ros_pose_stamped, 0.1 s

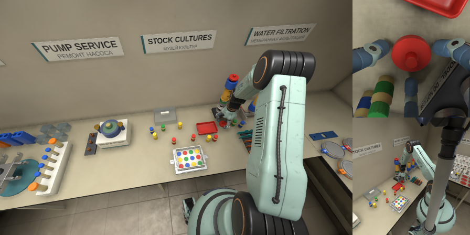R 479 -196 25, 0 0 -100, 98 -17 0, 56, tips 0 -36 147, 31 18 147, -31 18 147. Base. Head -9 54. Camera 42 199 770, 57 -9 -81, -15 -99 0
pose: {position: {x: 0.4794, y: -0.1959, z: 0.0250}, orientation: {x: 0.766, y: 0.643, z: 0.001, w: 0.002}}
gripper: {position: 0.0565}
thumb: {thumb_x: 0.0000, thumb_y: -0.0364, thumb_z: 0.1467}
index: {index_x: 0.0315, index_y: 0.0180, index_z: 0.1467}
middle: {middle_x: -0.0312, middle_y: 0.0180, middle_z: 0.1466}
base: {forward: 0.0000, left: 0.0000, turn_left: 0.000}
head: {pan: -0.150, tilt: 0.950}

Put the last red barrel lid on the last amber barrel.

pose: {position: {x: 0.4795, y: -0.1959, z: 0.0160}, orientation: {x: 0.766, y: 0.643, z: 0.001, w: 0.002}}
gripper: {position: 0.0469}
thumb: {thumb_x: 0.0000, thumb_y: -0.0314, thumb_z: 0.1467}
index: {index_x: 0.0265, index_y: 0.0160, index_z: 0.1467}
middle: {middle_x: -0.0272, middle_y: 0.0160, middle_z: 0.1466}
base: {forward: 0.0000, left: -0.0001, turn_left: 0.000}
